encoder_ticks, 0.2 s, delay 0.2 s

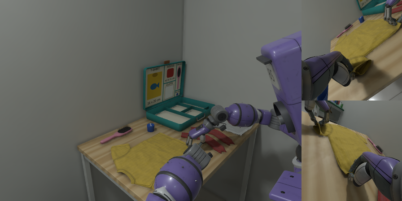R joints 116 53 -76 104 81 -60 6, 577 -139 14, 0 0 -100, 71 70 0, 0, tips 17 47 118, 21 60 123, 4 60 123, -12 62 122. L joints 115 53 -78 133 50 -89 77, 490 134 14, 0 0 -100, -100 0 0, 0, tips 17 -46 118, 21 -60 123, 4 -59 122, -12 -63 122. Torso joints 246. Base. Camera 95 592 581, 71 -63 -33, -67 -74 -2
3366,2647,1185,3228,2967,1367,2116,0,17,47,118,21,60,123,4,60,123,-12,62,122,3357,2651,1165,3566,2620,1032,2929,0,17,-46,118,21,-60,123,4,-59,122,-12,-63,122,246,0,0,2048

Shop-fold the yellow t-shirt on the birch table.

3366,2638,1184,3220,2965,1367,2117,0,19,63,111,20,43,118,4,53,122,-12,57,122,3356,2648,1165,3557,2619,1037,2924,0,18,-62,112,20,-45,119,4,-53,122,-12,-58,122,246,0,0,2048
